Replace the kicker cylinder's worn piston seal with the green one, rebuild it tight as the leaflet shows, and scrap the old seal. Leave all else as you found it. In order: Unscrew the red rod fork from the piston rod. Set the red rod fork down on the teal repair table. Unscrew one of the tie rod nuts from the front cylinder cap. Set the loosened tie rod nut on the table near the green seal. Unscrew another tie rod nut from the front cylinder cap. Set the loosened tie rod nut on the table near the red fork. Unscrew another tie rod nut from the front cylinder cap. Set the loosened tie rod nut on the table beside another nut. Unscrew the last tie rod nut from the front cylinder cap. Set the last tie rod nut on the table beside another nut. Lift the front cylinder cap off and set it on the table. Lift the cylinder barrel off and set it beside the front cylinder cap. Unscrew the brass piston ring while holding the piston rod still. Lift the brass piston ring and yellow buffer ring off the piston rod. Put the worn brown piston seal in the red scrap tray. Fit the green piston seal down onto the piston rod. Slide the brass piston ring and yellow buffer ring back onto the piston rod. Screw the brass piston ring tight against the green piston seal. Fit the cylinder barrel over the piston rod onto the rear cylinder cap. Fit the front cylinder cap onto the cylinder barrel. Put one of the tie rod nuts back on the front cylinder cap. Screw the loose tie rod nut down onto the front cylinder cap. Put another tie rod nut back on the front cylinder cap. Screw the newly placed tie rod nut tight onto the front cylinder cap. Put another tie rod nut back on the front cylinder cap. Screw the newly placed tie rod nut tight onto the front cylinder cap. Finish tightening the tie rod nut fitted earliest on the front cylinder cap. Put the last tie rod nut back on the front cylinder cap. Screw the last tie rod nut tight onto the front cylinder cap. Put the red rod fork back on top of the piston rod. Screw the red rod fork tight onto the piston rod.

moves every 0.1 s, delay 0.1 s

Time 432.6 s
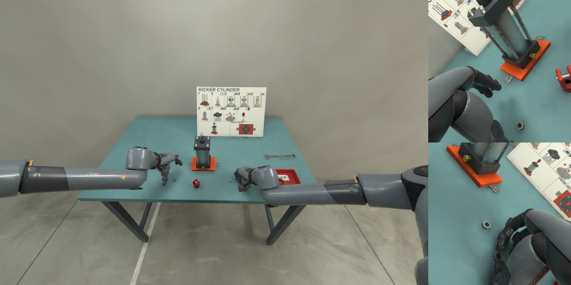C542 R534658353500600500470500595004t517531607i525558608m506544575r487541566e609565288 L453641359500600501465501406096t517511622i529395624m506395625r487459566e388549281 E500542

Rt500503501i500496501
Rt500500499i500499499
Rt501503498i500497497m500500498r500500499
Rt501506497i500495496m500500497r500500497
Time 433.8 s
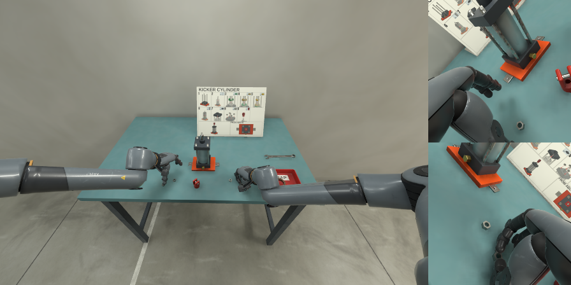C542 R534658353500600500470500595001t517532607i525556609m506544567r487541559e609564288 L453641359500600501465501406096t517511622i529395624m506395625r487459566e388549281 E500542

R500477500m500500497r500501498
R499466501e505475499
R498456504500499500500e503469501
R495450510500498500500t502507497m500501498r500501499e502467501
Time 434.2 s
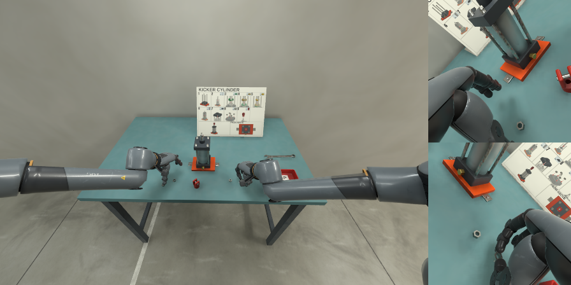C542 R534645353499600500469499595001t517532607i525556609m506544565r487542557e611555287 L453641359500600501465501406096t517511622i529395624m506395625r487459566e387549281 E500542

R490447519500497500500e496467505
R485451527500496500500e487471512
R480458535500494500500
R476466542500493500500
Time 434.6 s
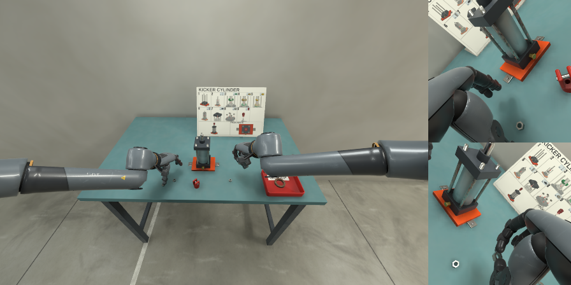C542 R528624365499600501463499593002t517532607i525556609m506545563r486543556e606543292 L453641359500600501465501406096t517511622i529395624m506395625r487459566e387549281 E500542

R474472547500492500500
R473476549500492500500
R470480547500493500500
R467484542500493500500e455498524
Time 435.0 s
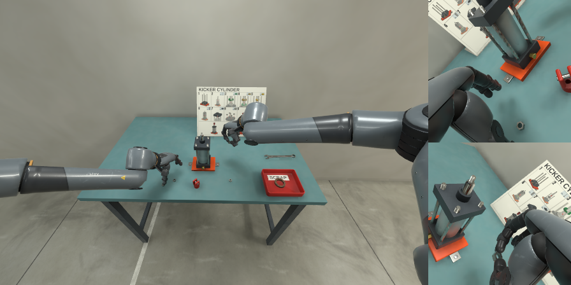C542 R516613385499600500453500588002t517532607i525556609m506545563r486543556e590539303 L453641359500600501465501406096t517511622i529395624m506395625r487459566e387549281 E500542

R464490531501494500500e457501520
R462496517501496500500e465504513
R467502504501498500500
R476503498
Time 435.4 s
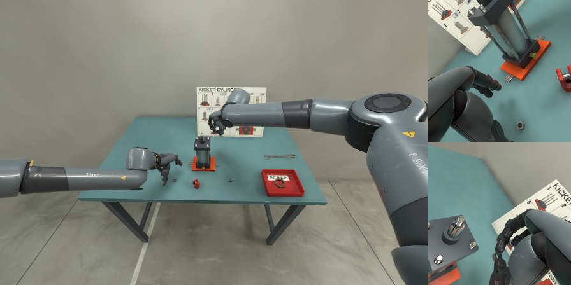C542 R501611393499600500447500585002t517532607i525556609m506545563r486543556e575540309 L453641359500600501465501406096t517511622i529395624m506395625r487459566e388549281 E500542

R487503497
R495502498
hold
hold
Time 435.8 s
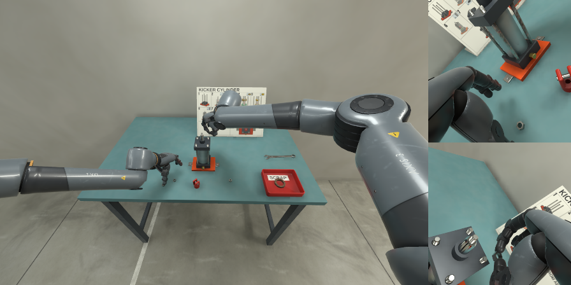C542 R497612393499600500447499585002t517532607i525556609m506545563r486543556e573541310 L453641359500600501465501406096t517511622i529395624m506395625r487459566e387549281 E500542

hold
R499503498
R497506496
R497508495
R497508496
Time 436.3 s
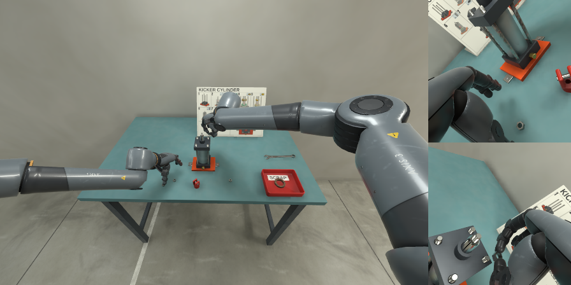C542 R496614392499600500447499585002t517532607i525556609m506545563r486543556e573542310 L453641359500600501465501406096t517511622i529395624m506395625r487459566e388549281 E500542

R498506498
R499504499
R500503500
hold
